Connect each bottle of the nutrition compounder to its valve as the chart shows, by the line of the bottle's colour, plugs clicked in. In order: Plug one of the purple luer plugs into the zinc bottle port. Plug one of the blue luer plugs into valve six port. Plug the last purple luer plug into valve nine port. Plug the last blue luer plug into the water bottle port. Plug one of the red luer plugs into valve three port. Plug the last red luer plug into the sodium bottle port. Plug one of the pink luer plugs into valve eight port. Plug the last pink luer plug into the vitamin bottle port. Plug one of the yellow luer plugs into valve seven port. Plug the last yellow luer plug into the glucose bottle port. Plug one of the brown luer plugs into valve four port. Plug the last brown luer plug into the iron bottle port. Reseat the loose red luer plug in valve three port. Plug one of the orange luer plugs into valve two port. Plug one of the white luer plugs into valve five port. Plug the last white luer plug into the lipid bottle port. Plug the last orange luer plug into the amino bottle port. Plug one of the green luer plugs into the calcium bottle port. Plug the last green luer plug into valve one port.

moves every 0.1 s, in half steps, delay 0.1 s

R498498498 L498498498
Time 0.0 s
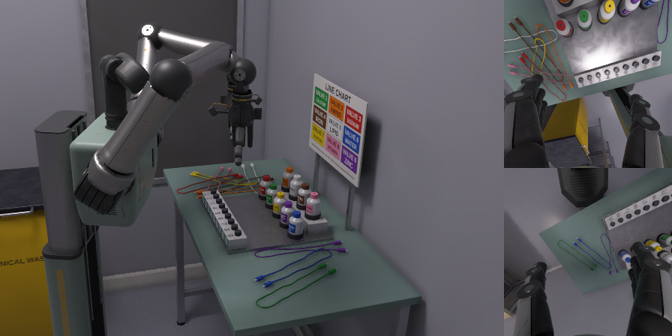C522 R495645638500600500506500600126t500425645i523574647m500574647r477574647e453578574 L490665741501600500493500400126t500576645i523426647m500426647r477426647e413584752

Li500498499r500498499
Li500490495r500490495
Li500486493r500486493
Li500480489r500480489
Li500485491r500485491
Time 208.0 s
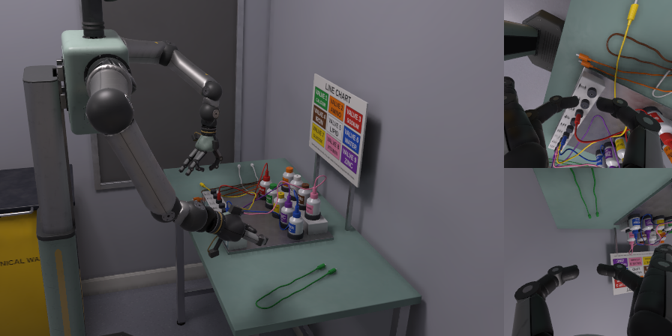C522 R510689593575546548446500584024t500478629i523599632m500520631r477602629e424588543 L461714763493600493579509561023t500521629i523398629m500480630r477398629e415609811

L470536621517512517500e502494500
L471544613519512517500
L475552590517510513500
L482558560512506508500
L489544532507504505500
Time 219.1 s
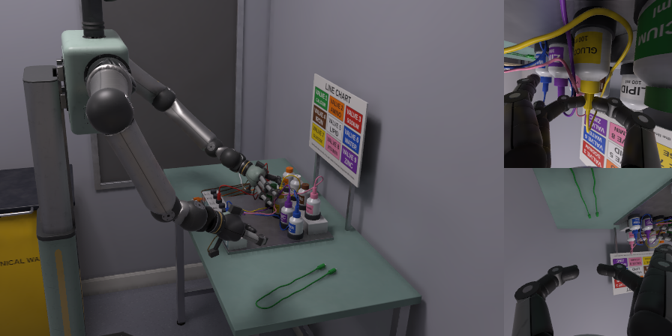C522 R510689593575546548446500584024t500478629i523599632m500520631r477602629e424588543 L534717726583537459545499589010t500515630i523422645m500488632r477422645e417650786

Lt500502500i500498499m500498500r500498499
Lt500506499i500493497m500493499r500493497
Lt500509499i500484492m500490498r500486492
Lt500507500i500486492m500494499r500486492
Lt500502500i500487491r500487491
Li500490492r500488491
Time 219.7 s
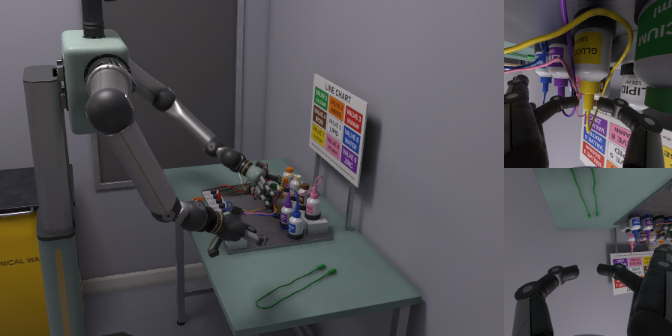C522 R510689593575546548446500584024t500478629i523599632m500520631r477602629e424588543 L534717725583537459545499589025t500523629i523407637m500480631r477407637e417650786

Li500491493r500491493
Li500494495r500494495
Lr500497497
hold
L496496503i500499499
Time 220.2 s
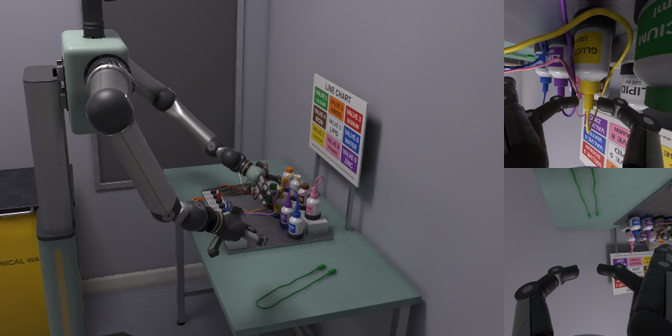C522 R510689593575546548446500584024t500478629i523599632m500520631r477602629e424588543 L534717725583537459545499589024t500522629i523398630m500480631r477399630e417650786

L489484506507500517500
L480468512516500536500r500499500
L478452514525502548500
L478446512530504558500
L476436514533504559500
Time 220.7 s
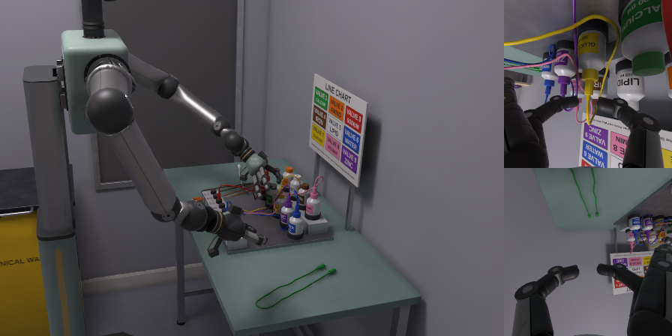C522 R510689593575546548446500584024t500478629i523599632m500520631r477602629e424588543 L530711728569563465546500589024t500521629i523398629m500480631r477397629e420639793

L471432519530508558500
L470442526524526546500
L471458531516548532500
L473472541511562527500
L474476549510564523500
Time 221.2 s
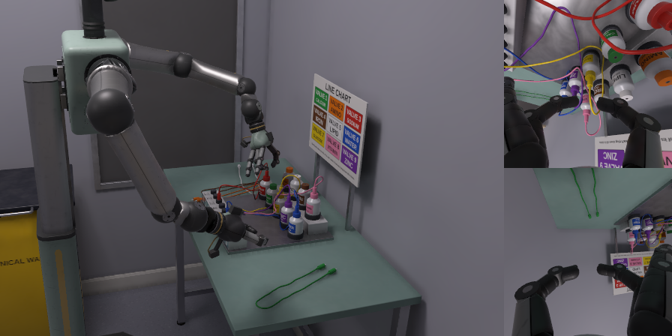C522 R510689593575546548446500584024t500478629i523599632m500520631r477602629e424588543 L522697735526592470571503570024t500521629i523398629m500480631r477397629e438614788

L475478553512566520500
L475482555514566520500
L476482559517564517500e550446412
L475482563519562515500e543448409
L472482570520562511500e532468417
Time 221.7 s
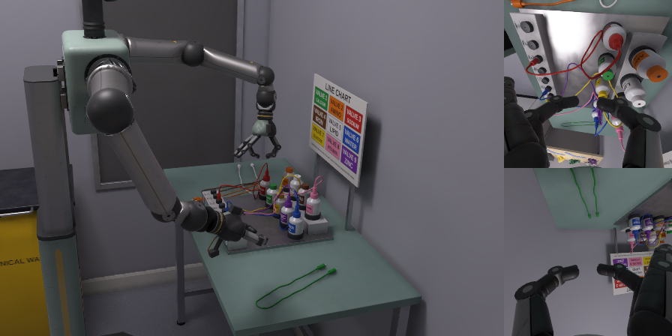C522 R510689593575547548446500584024t500478629i523599632m500520631r477602629e424588543 L516693749495597475597511523024t500521629i523398629m500480631r477397629e447602775

L473484576522564508500e522482429
L471492576521564506500
L471498576523562504500
L469504579525564502500
L467516577524564500500
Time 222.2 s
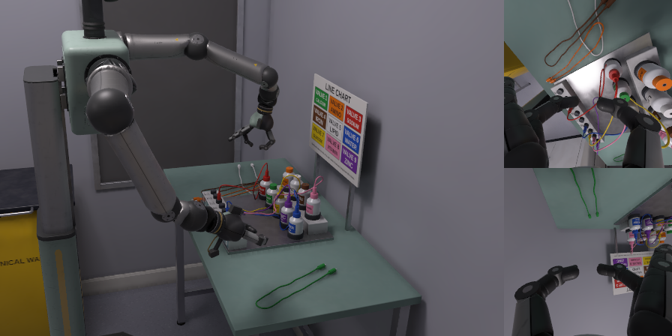C522 R510689593575546548446500584024t500478629i523599632m500520631r477602629e424588543 L509691769482598503592518467024t500521629i523398629m500480631r477397629e451593764

L468526573522562496500e482488548
L472536572521564492500e473508568
L474556570520564488500e466526575
Re502504500 L477574563520562486500e460542576
L480592548516554485500e459570568
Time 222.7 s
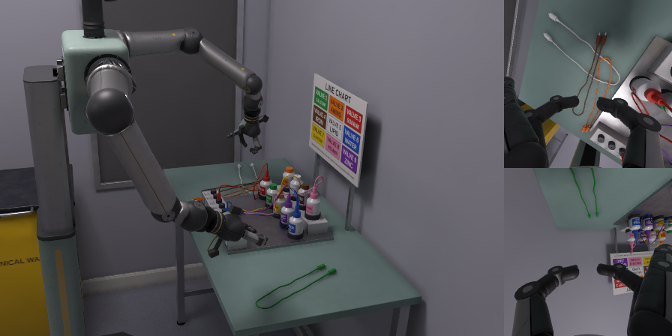C522 R510689593575546548446500584024t500478629i523599632m500520631r477602629e424588543 L503703790499595531559525424024t500521629i523398629m500480631r477397629e445592780

L484608535512544486500e459590554
L490602524507528491500e472586525
L494584511
L496552503
hold
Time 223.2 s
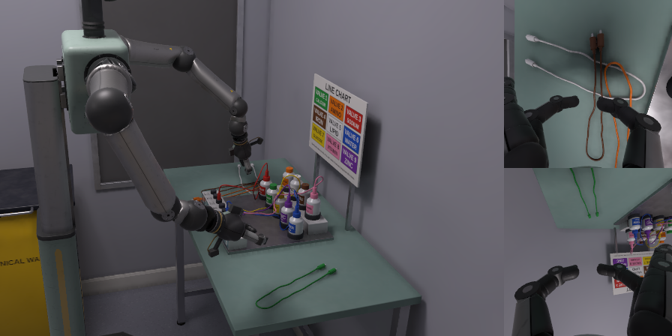C522 R510689593575546547446500584024t500478629i523599632m500520631r477602629e424588543 L500728797515592536538529412024t500521629i523398629m500480631r477397629e437611790

hold
hold
hold
hold
L498500502 B502501500
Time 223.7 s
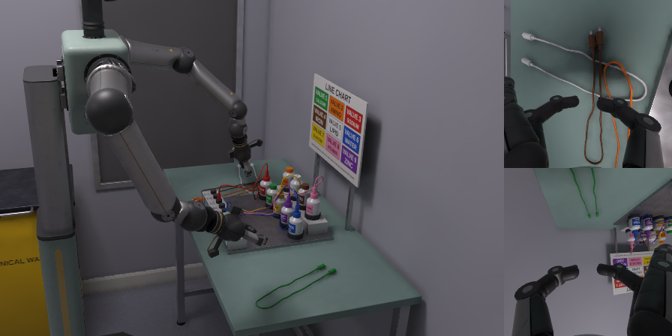C522 R510689593575546548446500584024t500478629i523599632m500520631r477602629e424588543 L500728797515592536538528412024t500521629i523398629m500480631r477397629e436612790

B511504499
B524509499
B535513499
B538514499
B534513498
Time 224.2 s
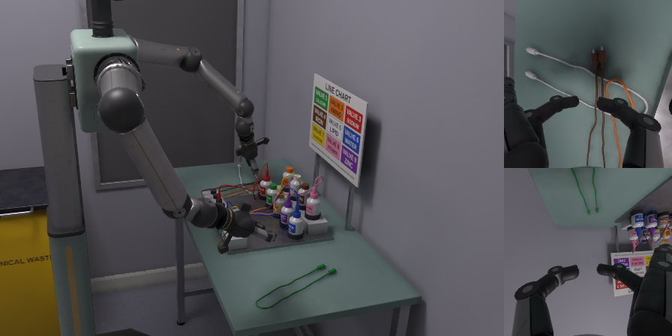C522 R521689602575546547447500584024t500478629i523599632m500520631r477602629e434588552 L512729806515592536538528412024t500521629i523398629m500480631r477397629e448613798

B522508499
B509503500
hold
hold
hold
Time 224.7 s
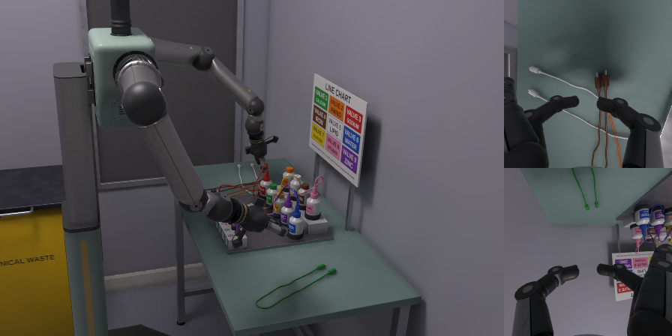C522 R524689604575546547447500585024t500478629i523599632m500520631r477602629e438588556 L516727809516592536538528412024t500521629i523398629m500480631r477397629e453612803

hold
hold
hold
hold
hold
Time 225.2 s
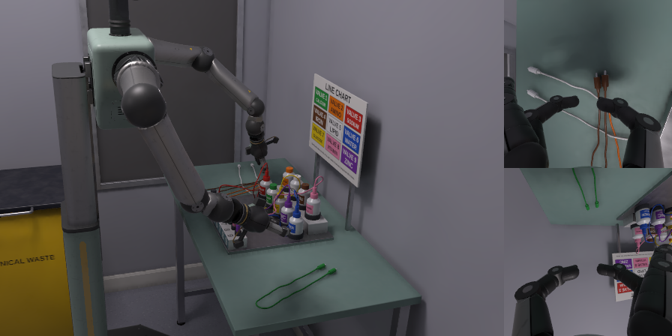C522 R526689606575547547447500585024t500478629i523599632m500520631r477602629e439588556 L517729810515592536538528412024t500521629i523398629m500480631r477397629e453613802

hold
L505492495490492500500
L517490491478484500500
L519500491476482500500
L512514490480484500500
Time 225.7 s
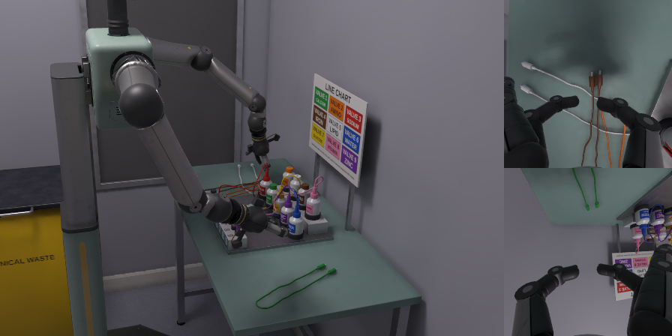C522 R525689605575546547447500585024t500478629i523599632m500520631r477602629e439588556 L519727808513595527545519413024t500521629i523398629m500480631r477397629e453612803

L505510493
L500500498496498499500
hold
hold
R498498502 L498502502
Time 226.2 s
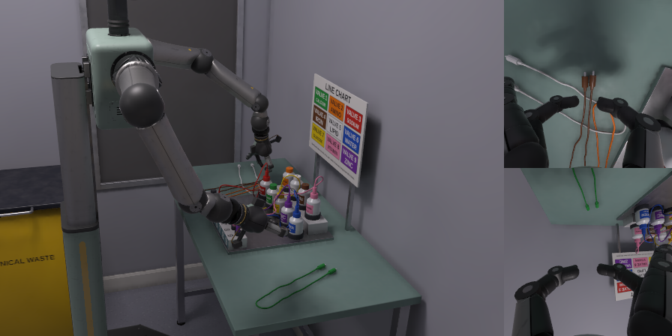C522 R525689605575546547447500585024t500478629i523599632m500520631r477602629e439588556 L521729806512597521550512414024t500521629i523398629m500480631r477397629e453615802

L500502502
L500500500502498500500
hold
hold
hold
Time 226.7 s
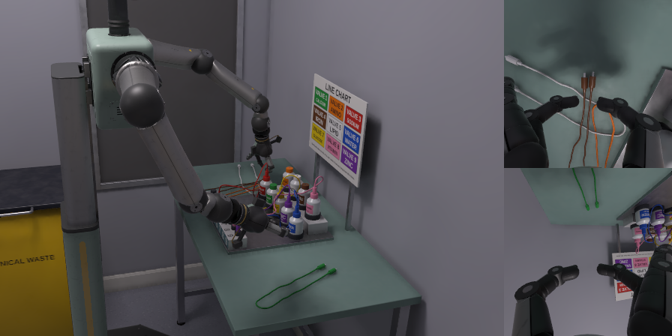C522 R526689605575546547447500585024t500478629i523599632m500520631r477602629e439588556 L521730806512597522550513415024t500521629i523398629m500480631r477397629e453615801

hold
hold
hold
L496498503
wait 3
L498500502498500498500
L499500504
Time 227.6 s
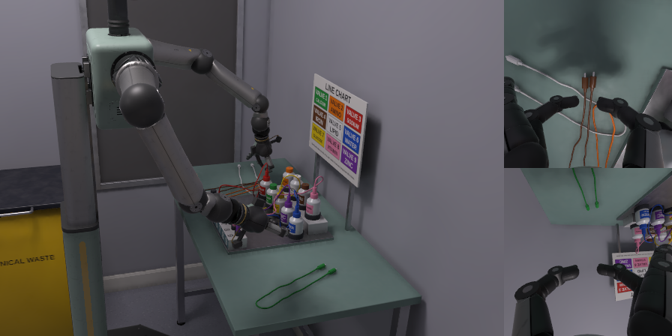C522 R526689605575546547447500585024t500478629i523599632m500520631r477602629e439588556 L521730806512597522550513415024t500521629i523398629m500480631r477397629e453615801

hold
hold
hold
L496498501500502502500
L496496501
hold
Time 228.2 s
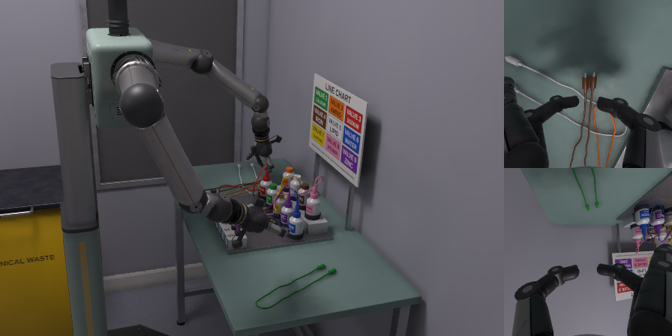C522 R526689605575546547447500585024t500478629i523599632m500520631r477602629e439588556 L521730807512597521549513414024t500521629i523398629m500480631r477397629e453615801

hold
hold
hold
L498500500
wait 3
L496498501500500498500
hold
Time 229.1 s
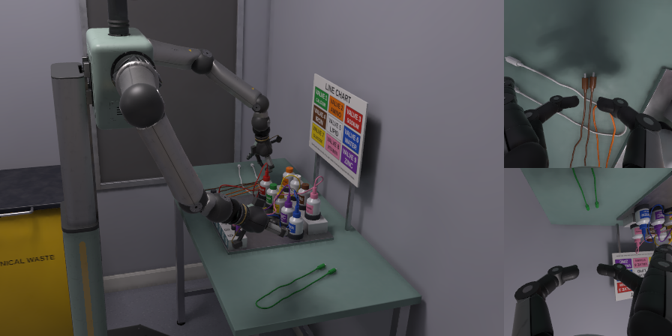C522 R526689605575546547447500585024t500478629i523599632m500520631r477602629e439588556 L521730807511597521550513414024t500521629i523398629m500480631r477397629e453615801

L496498501
hold
hold
L479472520498494500500
L457450544496486503500
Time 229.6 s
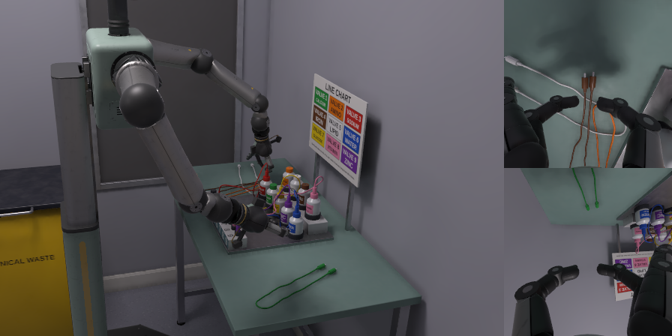C522 R526689605575546547447500585024t500478629i523599632m500520631r477602629e439588556 L521729807512597521550512414024t500521629i523398629m500480631r477397629e453615802

L433456571494482503500
L414476586492482503500
L407488595492482503500
L407494595492484503500
L411498593494486503500
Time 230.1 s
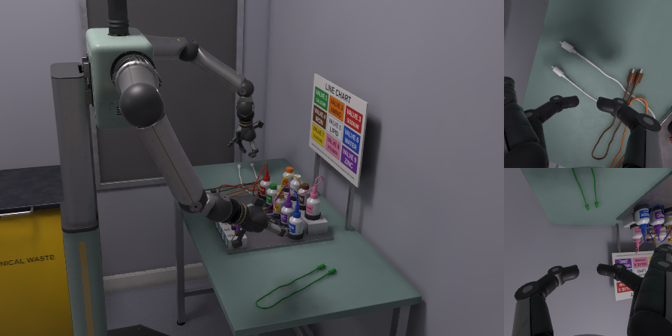C522 R525689605575546547447500585024t500478629i523599632m500520631r477602629e439588556 L498721831506598516564509424024t500521629i523398629m500480631r477397629e433607823

L411498595494486501500
L412500590494486501500
L407502595494484501500
L407506595494486501500
L409506595496486501500
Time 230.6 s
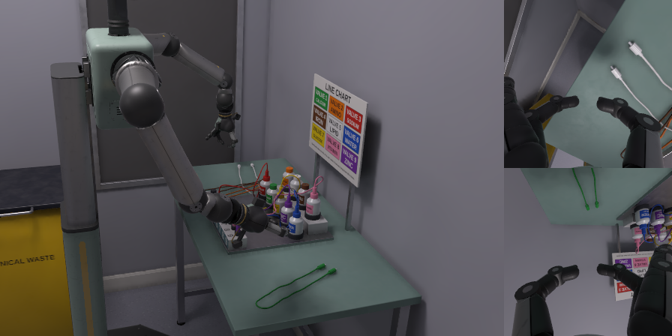C522 R526689605575546547447500585024t500478629i523599632m500520631r477602629e439588556 L475721854503599512573506432024t500521629i523398629m500480631r477397629e416605833

L407508597496484503500
L409510593494484501500
L412514590494484501500
L418518585494484501500
L435526568496488501500
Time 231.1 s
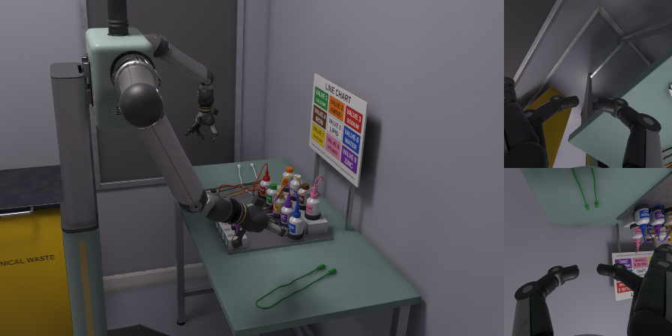C522 R525689606575546547447500585024t500478629i523599632m500520631r477602629e439588556 L449726882500600506583504445024t500521629i523398629m500480631r477397629e404609836

L457532544498492500500
L477522522
L491506506500498500500
hold
hold
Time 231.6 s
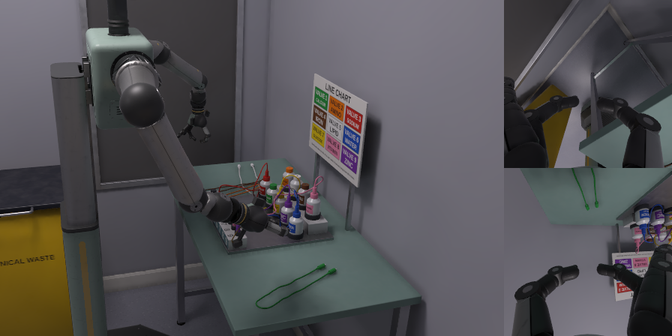C522 R526689606575546547447500585024t500478629i523599632m500520631r477602629e439588556 L443730888500600505585503448024t500521629i523398629m500480631r477397629e406614835

hold
hold
L500500498
L501500496
hold
hold
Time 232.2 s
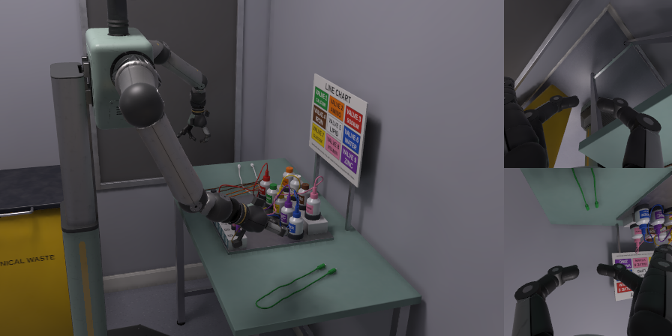C522 R525689606575546547447500585024t500478629i523599632m500520631r477602629e439588556 L443731888500600505585503448024t500521629i523398629m500480631r477397629e406614835

hold
B500499497
B499494486
B497488472
L501494494 B495482458
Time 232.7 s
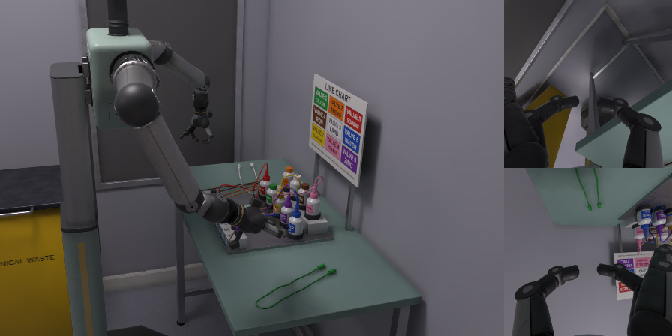C522 R522689598577547544450501587024t500478629i523599632m500520631r477602629e434588551 L451731884500600504583503444024t500521629i523398629m500480631r477397629e412614831

B493477445
B491474437
B490472431
B490471429
B491472431
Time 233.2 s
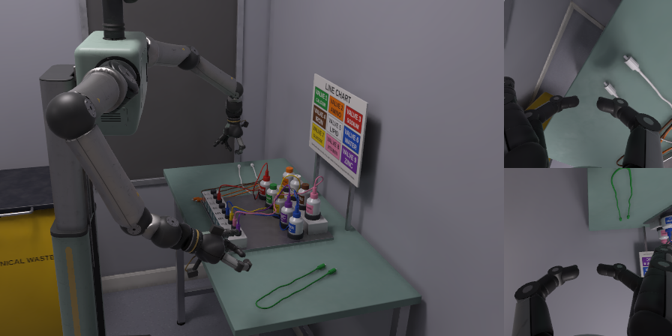C522 R498689557584547527470500595024t500478629i523599632m500520631r477602629e406588533 L491730851501600505569503428024t500521629i523398629m500480631r477397629e437614812

B491474434
B493478443
B494481454
B496486467
B498492481
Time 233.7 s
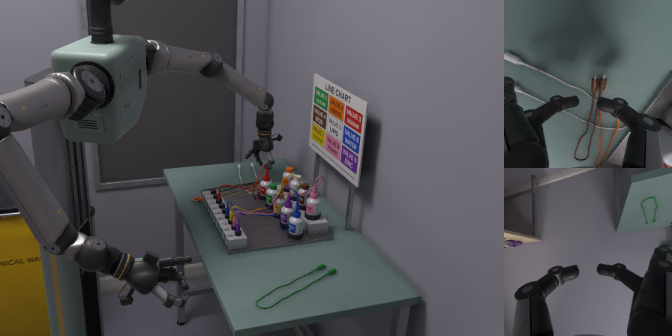C522 R466689522588546508491500600024t500478629i523599632m500520631r477602629e369588518 L522730811502600505552503415024t500521629i523398629m500480631r477397629e463614783

hold
hold
hold
hold
hold
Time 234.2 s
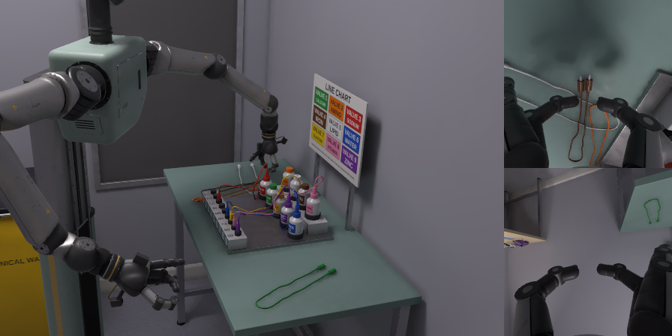C522 R463689520588546506493500600024t500478629i523599632m500520631r477602629e363588517 L525731808502600505550503414024t500521629i523398629m500480631r477397629e466614778

hold
hold
hold
hold
L516516507507502495500
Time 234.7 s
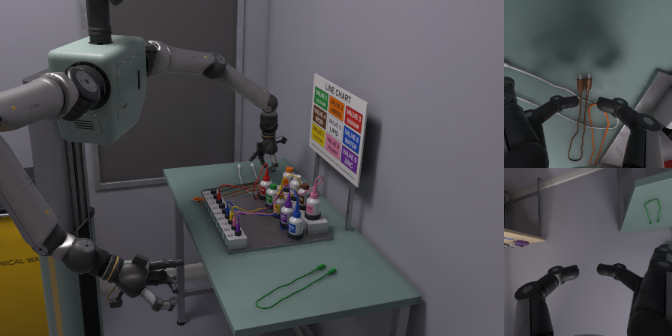C522 R463689520588546506493500600024t500478629i523599632m500520631r477602629e363588517 L524730807502600505550503414024t500521629i523398629m500480631r477397629e466614778

L531532515517502491500
L531546515522502488500
L524552510522502486500
L513548506515502491500
L505536503
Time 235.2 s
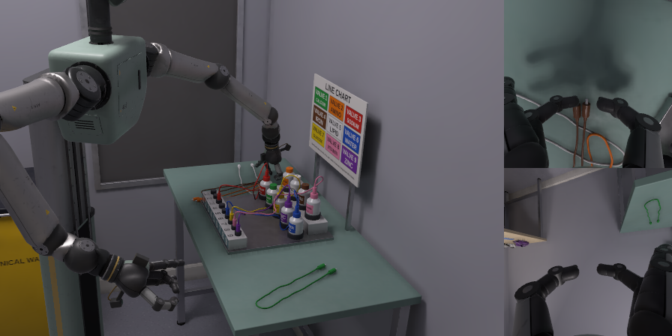C522 R463689520588546506493500600024t500478629i523599632m500520631r477602629e363588517 L532742811511597520549512414024t500521629i523398629m500480631r477397629e470625770

L498522500502500498500
L492510499
L485504495
L478502490
L476502490
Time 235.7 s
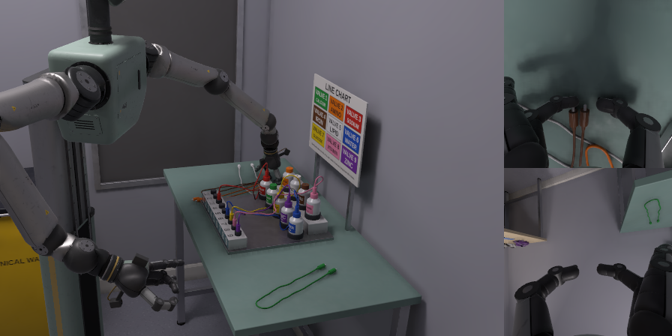C522 R463689520588546506493500600024t500478629i523599632m500520631r477602629e363588517 L530745810512597521550513414023t500520628i523398629m500480631r477397629e468626771

L475502494
L470500489t500501502
L469500487
L481502493
L496504501t500502502
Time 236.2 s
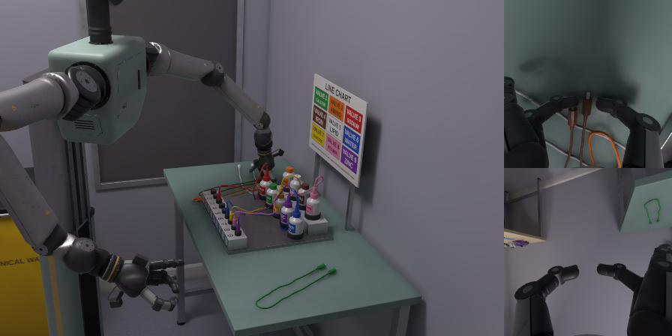C522 R463689520588546506493500600024t500478629i523599632m500520631r477602629e363588517 L524745808512597521550512414023t500520628i523398629m500480631r477397629e464621777

L500504502
hold
hold
Lt500503502
L496502503
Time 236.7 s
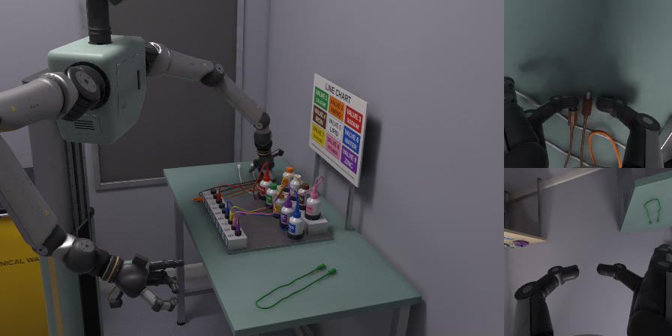C522 R463689519588546506493500600024t500478629i523599632m500520631r477602629e363588517 L524745808512597521549512414023t500520628i523398629m500480631r477397629e465622777

L490500500
L483498497t500503503
L485498497
Lt500502502
hold
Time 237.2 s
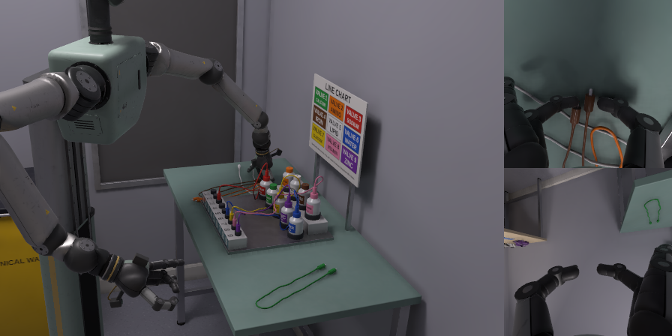C522 R463689520588546506493500600024t500478629i523599632m500520631r477602629e363588517 L522745808512597521550512414025t500523630i523398629m500480631r477397629e463620779

L496502499
hold
Lt500498500m500502500
L495504497t500494499m500505500
L493508497m500505500
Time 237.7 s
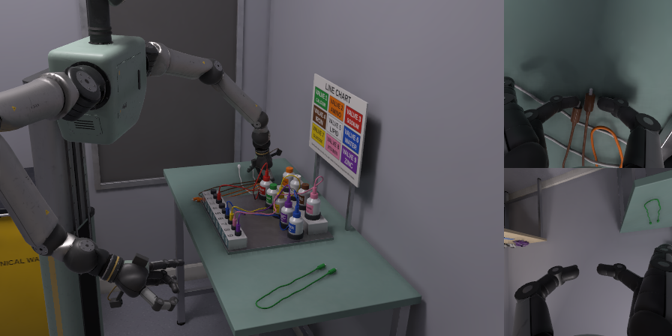C522 R463689520588546506493500600024t500478629i523599632m500520631r477602629e363588517 L522745807512597521550512414022t500521630i523398629m500482631r477397629e463620779

Lm500505500
Lm500499500
Lt500498501
Lt500498501
L496500501t500497501
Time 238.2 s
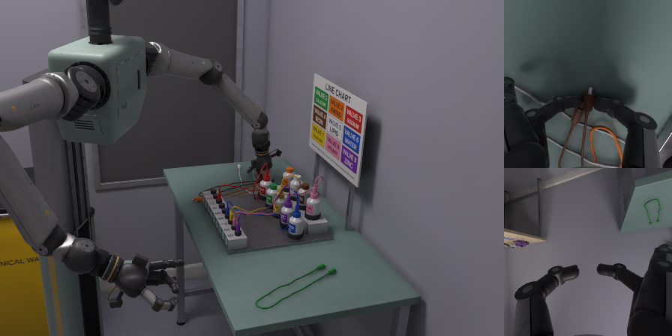C522 R463689520588546506493500600024t500478629i523599632m500520631r477602629e363588517 L522745807512597521550512414015t500516628i523398629m500483631r477397629e463620779

L496496501t500497501
Lt500496501
Lt500496500
Lt500500499m500503499
Lt500496496i500502502m500512494r500502502
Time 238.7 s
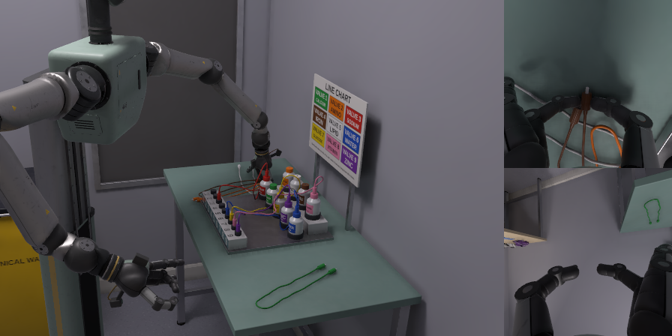C522 R463689520588546506493500600024t500478629i523599632m500520631r477602629e363588517 L522745807512597521549513414012t500512629i523398629m500482631r477397629e463620779

Lt500491492i500504504m500520488r500505504
L498498500t500488491i500506505m500521486r500508506
L498490500t500488492i500506505m500519488r500507506
L498480500t500489493i500506505m500518489r500506505
L498464500t500492496i500506505m500513494r500507505
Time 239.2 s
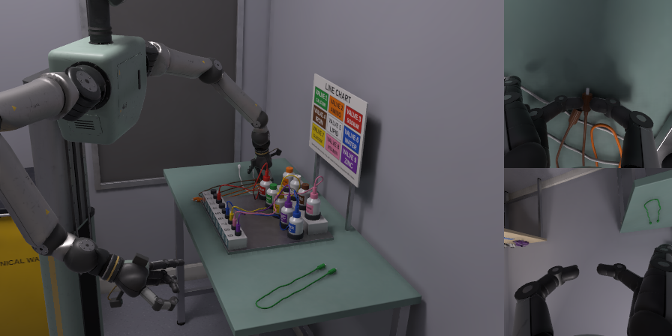C522 R463689520588546506493500600024t500478629i523599632m500520631r477602629e363588517 L522743807512597521549513414007t500511628i523404635m500487629r477405636e462618780

L498454500t500494497i500507505m500510496
L498468498i500507505m500510495r500504503
L498488500t500494496r500505503
Lt500492496i500505503m500511494
Li500502501r500502501
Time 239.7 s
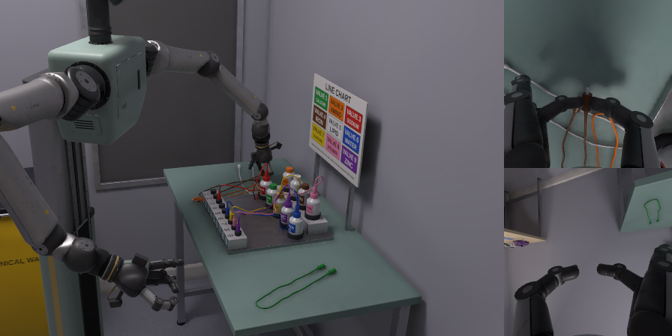C522 R463689520588546506493500600024t500478629i523599632m500520631r477602629e363588517 L522737807512597521549513414007t500511628i523412640m500487630r477413641e460614783

L498494498r500502501
L493460495500498502500t500493496i500502501m500512494r500502501
L488424490497490505500
L479404473490474512500t500492495i500503501m500513493r500502501
L468404459481460522500t500490494i500502501m500516491r500502501
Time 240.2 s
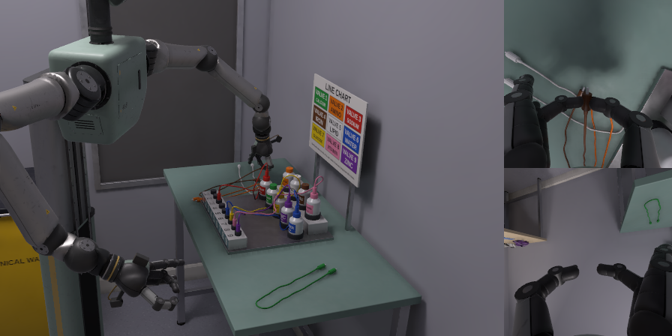C522 R463689520588546506493500600024t500478629i523599632m500520631r477602629e363588517 L520726805508598520554512417007t500511628i523415642m500486630r477416643e458609787

L466414445476452525500t500489493i500503501m500518489
L465426437474448525500t500487491i500504502m500521487r500502501
L462440432471450521500t500486490m500523485
L459448428469448520500t500484488i500503501m500525482
L457458426468450516500r500501500
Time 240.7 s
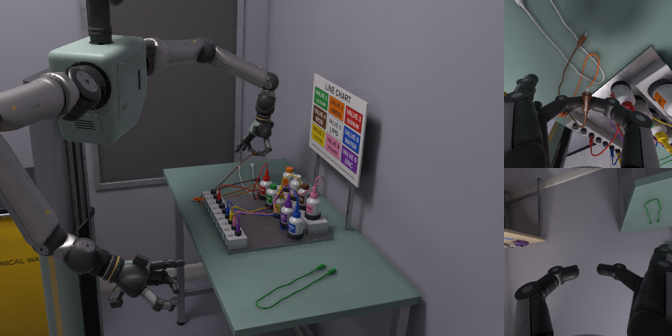C522 R463689520588546506493500600024t500478629i523599632m500520631r477602629e363588517 L510706788485599494584509446007t500511629i523420644m500487630r477418644e456602789

L456464422466448512500i500502501m500526482
L455470418465448508500r500501500
L457476418465448506500r500503501
L457482416464448502500
L457486418463448498500
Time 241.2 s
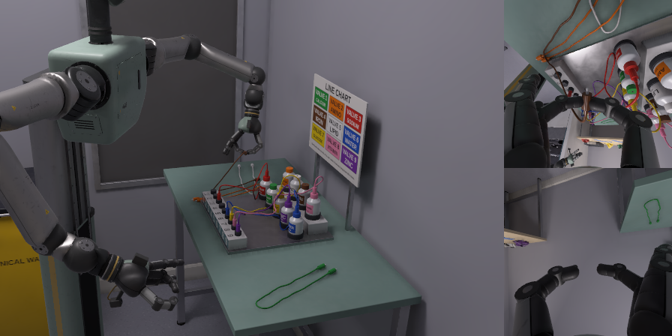C522 R463689520588546506493500600024t500478629i523599632m500520631r477602629e363588517 L498698764492589455600505493006t500511629i523422645m500487631r477421645e437600798

L457490416462448494500
L459496418466450492500
Re500500498 L461502417466448490500e409490514
L463508417465448486500
L465514419466448482500
